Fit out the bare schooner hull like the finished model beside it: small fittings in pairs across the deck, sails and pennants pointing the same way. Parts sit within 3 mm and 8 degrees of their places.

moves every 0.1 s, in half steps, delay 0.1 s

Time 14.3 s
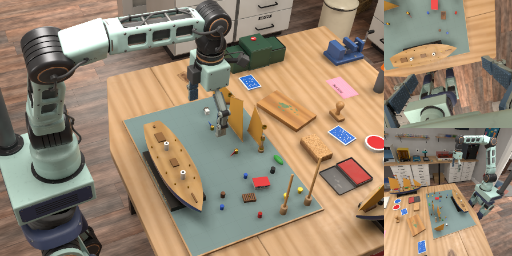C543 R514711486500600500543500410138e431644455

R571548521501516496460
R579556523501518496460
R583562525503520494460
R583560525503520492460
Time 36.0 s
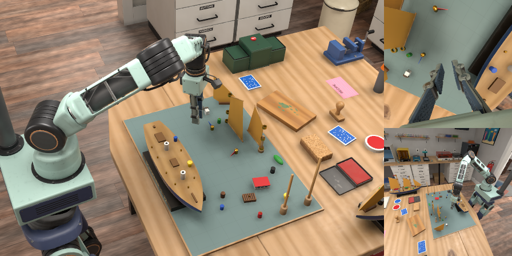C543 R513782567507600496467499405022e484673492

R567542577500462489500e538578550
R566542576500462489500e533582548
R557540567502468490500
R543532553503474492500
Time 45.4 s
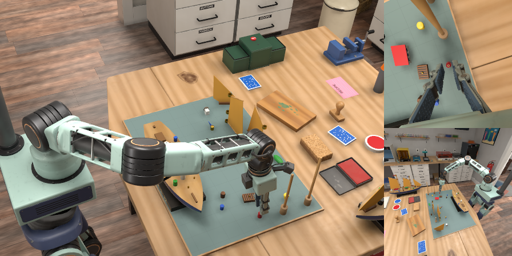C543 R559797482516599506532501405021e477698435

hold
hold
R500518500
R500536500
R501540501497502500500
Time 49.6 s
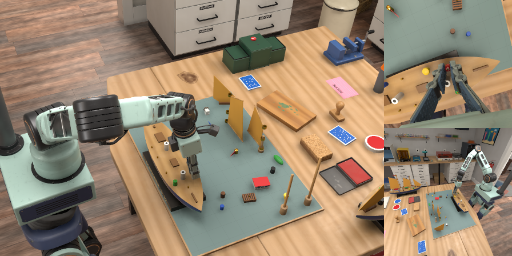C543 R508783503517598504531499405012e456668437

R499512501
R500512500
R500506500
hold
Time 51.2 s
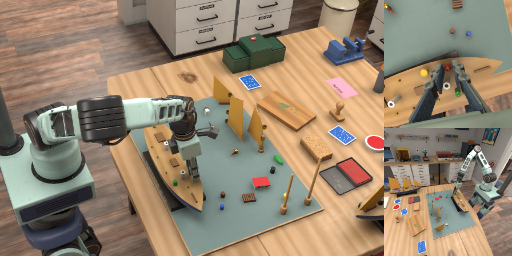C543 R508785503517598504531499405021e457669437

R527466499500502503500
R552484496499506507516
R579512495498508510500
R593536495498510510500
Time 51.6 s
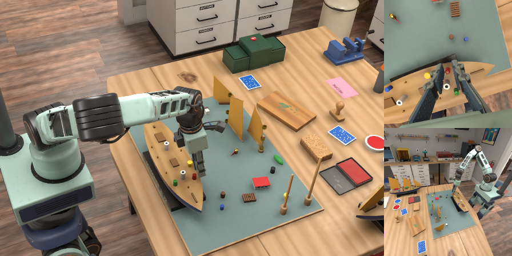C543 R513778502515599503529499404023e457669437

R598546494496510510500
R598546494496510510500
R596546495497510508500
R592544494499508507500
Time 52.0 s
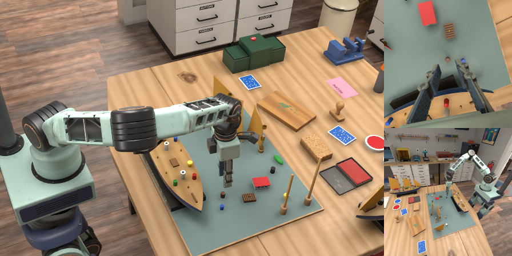C543 R534787501506600501522500402037e475682443

R578540494499508507500
R557534495499506504500
R534528498
R516520499
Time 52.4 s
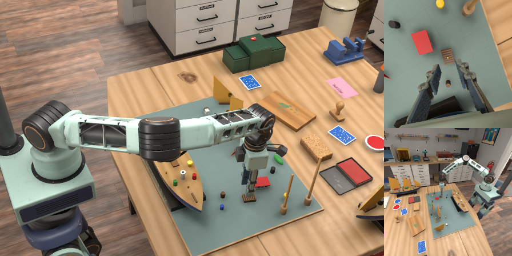C543 R551795500499600500516501401037e486696450

R503508500
hold
hold
hold
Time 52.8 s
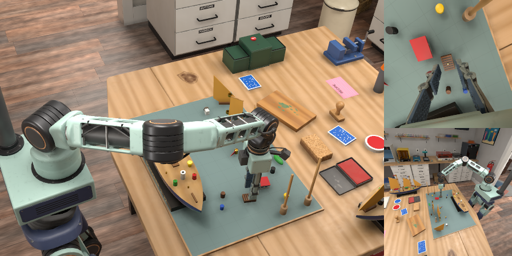C543 R553798500500600500516500401037e487697451

R500516500
R500532500
R500536500
R500528500
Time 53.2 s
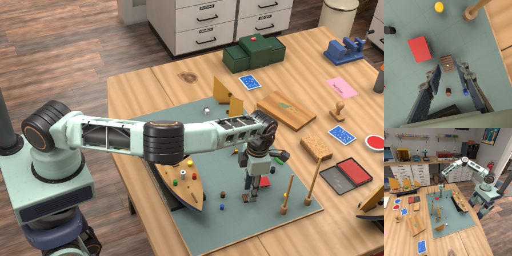C543 R553801500500600500516500401037e488699451

R500516500
R500506500
hold
R500500500500500500463
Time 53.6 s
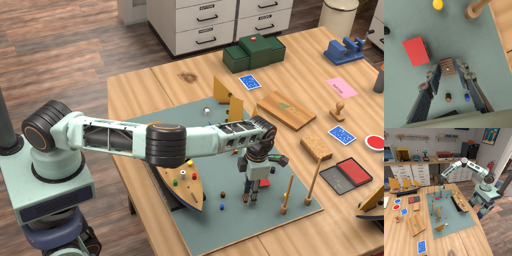C543 R553805500500600500516500401037e489701451

hold
hold
hold
hold
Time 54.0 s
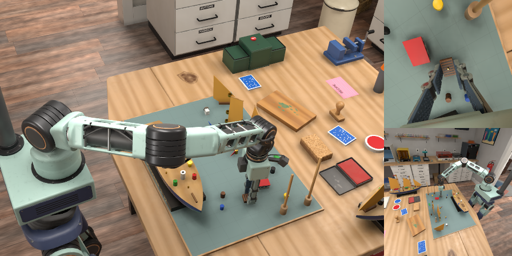C543 R553805500500600500516500401028e489701451

hold
hold
hold
R500480500
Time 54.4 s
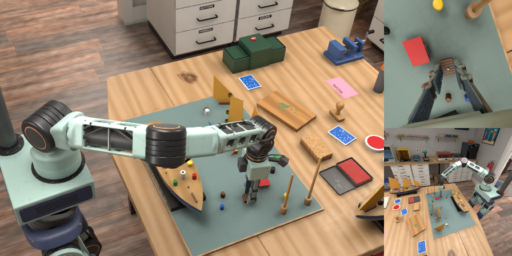C543 R553805500500600500516500401027e489701451

R496456501500502500500
R483430505500510500500
R469416511500520500500
R446420516499534501500e466436491
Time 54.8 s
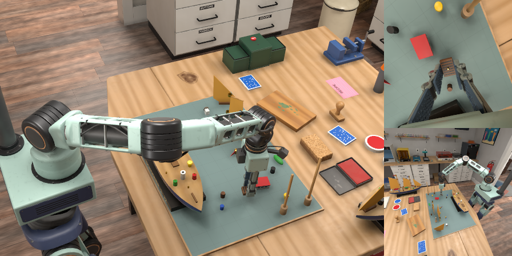C543 R550794500501600500511500401027e486696451

R428434520500546503500
R416452526501554501500
R405466529501560501500
R402476532500562503500
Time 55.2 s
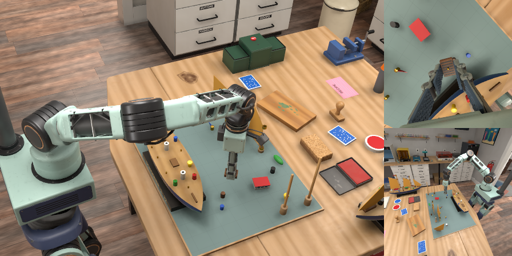C543 R534781505501600500475500403027e477680449

R399482531500562503500
R399486531501562501500
R401486530501562501500
R401488530501564501500
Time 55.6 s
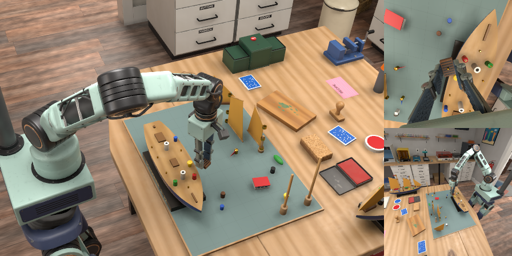C543 R512777512501600499434500425027e466664453

R409494530501560501500
R428512523500546503500
R453526515501530504500
R479528507503516503500
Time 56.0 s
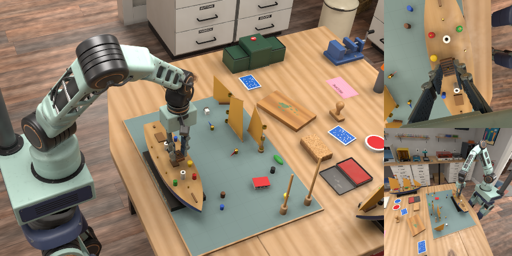C543 R494778518500600499410500456027e456652462

R494522503
R499512501
hold
hold
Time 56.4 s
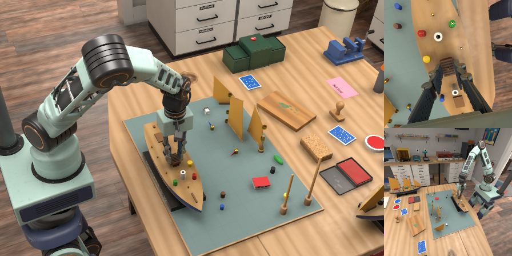C543 R493782519499600500408500460027e458653464

R500500500
hold
R500502500499500499500
R501506499
R500510500
R500512500
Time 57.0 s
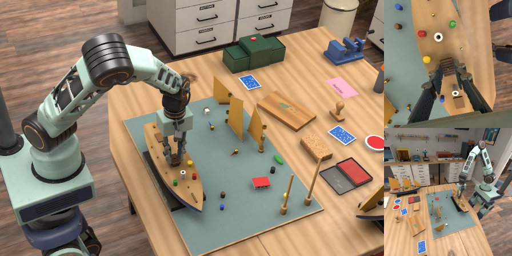C543 R493783519500600500408500460027e459653465

R500512500
R500510500
R500506500
R500504500
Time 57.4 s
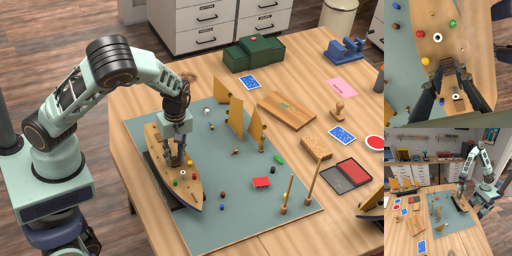C543 R493785519500600500408500460027e460654465

hold
hold
R500500500
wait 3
R500500500500500500510
R500500500500500500508
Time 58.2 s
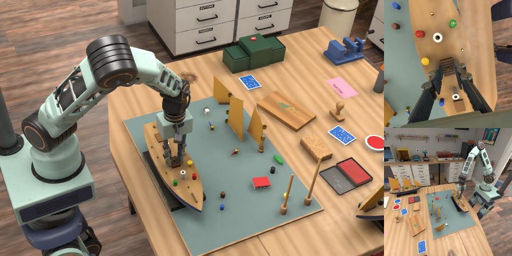C543 R493785519500600500408500460027e460654465

hold
hold
R501492501
R501476501
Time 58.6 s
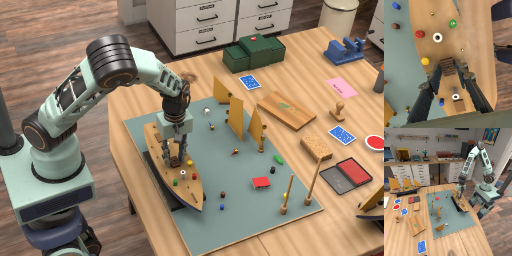C543 R493785519500600500408500460035e460654465

R511458500
R535450502
R564460508499502501490
R588486512499504501500
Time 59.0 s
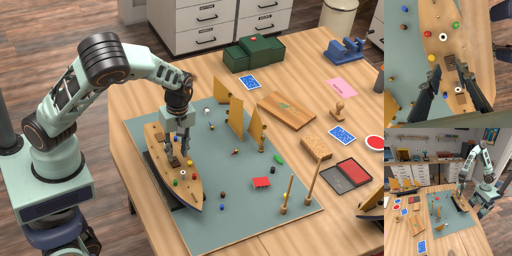C543 R496777519501600500408500460035e457652464

R600512514500504500500
R602526512
R605530512501502499500
R603532514500504497500
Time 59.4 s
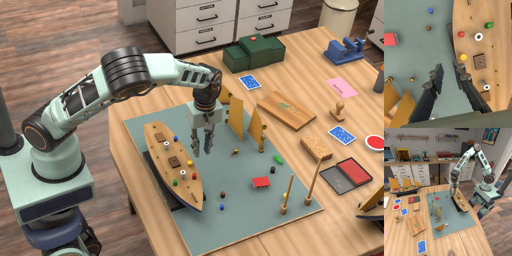C543 R517777521499600499407499462025e470662465

R602534512500504497500
R602532512500504497500
R605532512500504497500
R603532514
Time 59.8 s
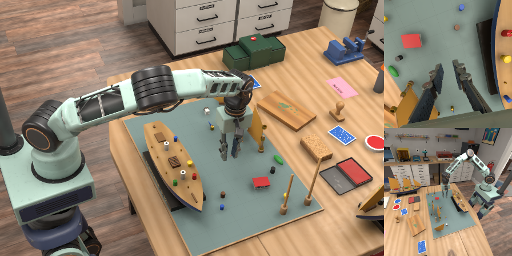C543 R539784524499600500406499465025e484676469

R603532514500502497500e551588532
R603532514500504497500e548596537
R597532511500504497500
R581530511
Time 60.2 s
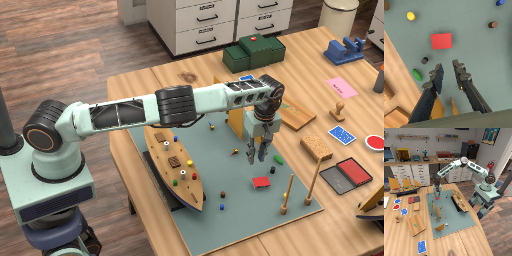C543 R562791527499600500406499467025e495695477

R561526508500502497500
R535522505
R516518502
hold
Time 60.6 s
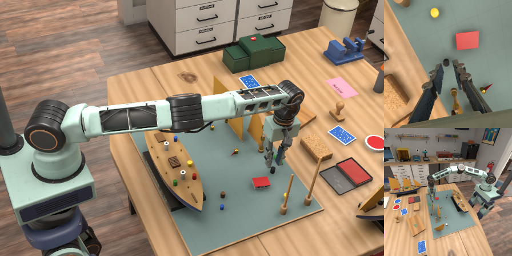C543 R575796528499600500405499469025e499709488

hold
hold
R501516501
R501534501
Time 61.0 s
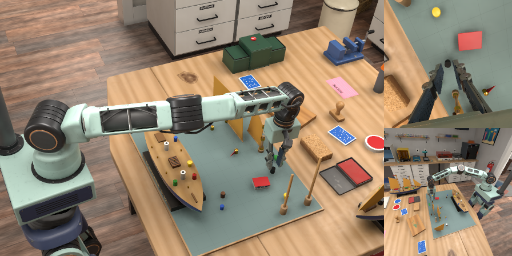C543 R575798528500600500405500469025e500710488

R500538503
R499528501
R500514500
hold
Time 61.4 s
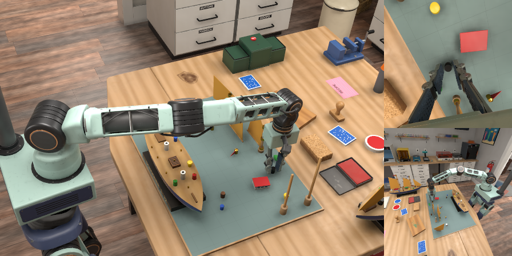C543 R575804529500600500405500469025e500713489

hold
R500500500500500500475
hold
hold
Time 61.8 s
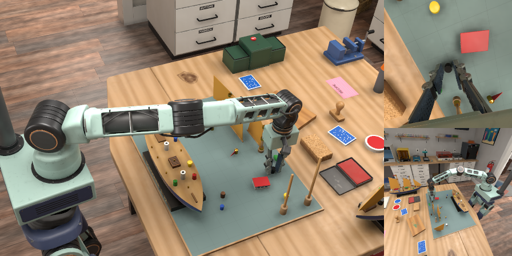C543 R575805529500600500405500469024e500714489

hold
hold
hold
hold
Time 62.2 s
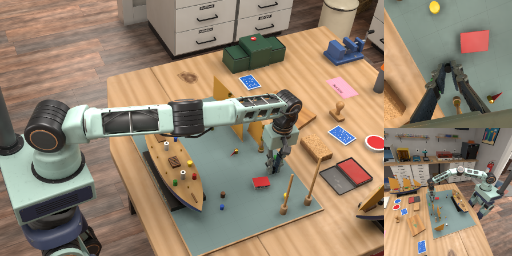C543 R575805529500600500405500469015e500714489

hold
R496488499
R489474494
R466466483
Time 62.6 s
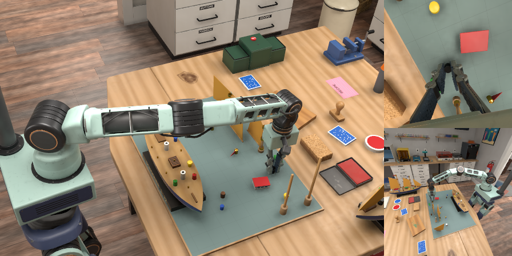C543 R575804529500600500405500469015e500713489

R441466471
R421464460
R413464457
R411464455
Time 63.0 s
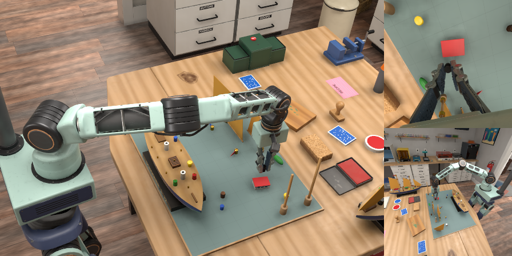C543 R563797523501600500405501469015e496698475

R410464454
R411466455
R410466457
R409464455
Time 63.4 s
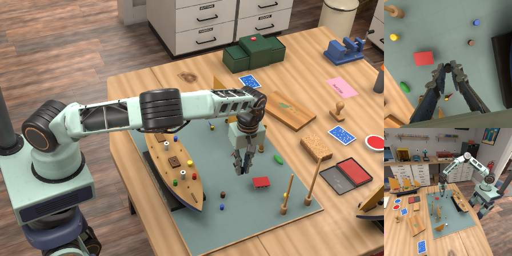C543 R544790513501600500405501469015e484682461

R411462455
R413464457
R413466457
R413468457
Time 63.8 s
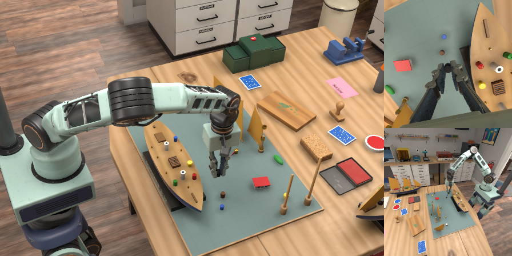C543 R524782503501600500405501469015e469668451

R417474458
R437496467
R456516478
R479524490
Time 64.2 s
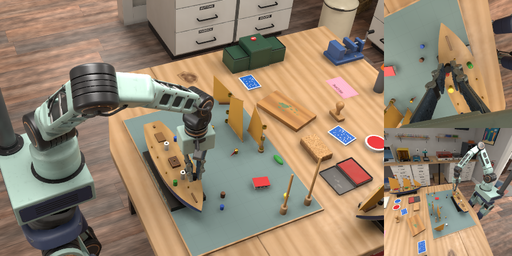C543 R506777495501600500405501469015e453658447

R493520496
R500512500
hold
hold
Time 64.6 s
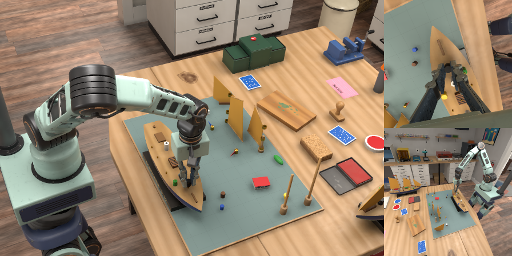C543 R504782493500600500405500469015e453658446

hold
R500504500
R500510500
R500512500
R500512500
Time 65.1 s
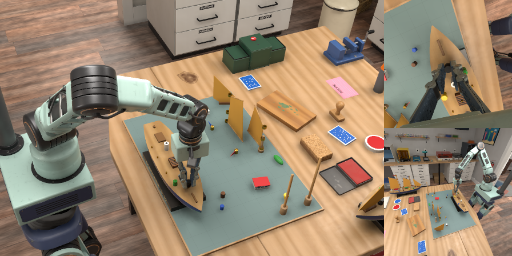C543 R504783493500600500405500469015e454659446

R500512500
R500510500
R500506500
hold
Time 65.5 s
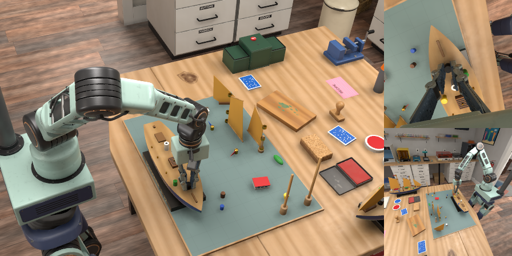C543 R504785493500600500405500469015e455660446

hold
R500500500
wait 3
R500500500500500500510
R500500500500500500508
hold
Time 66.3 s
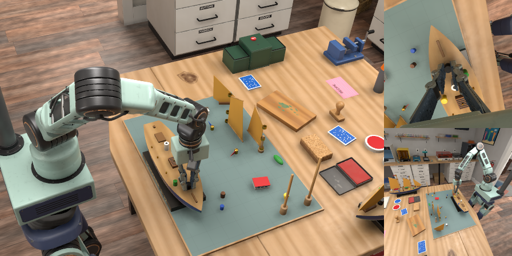C543 R504785493500600500405500469015e455660446

hold
R500492500
R500474500
R510458499
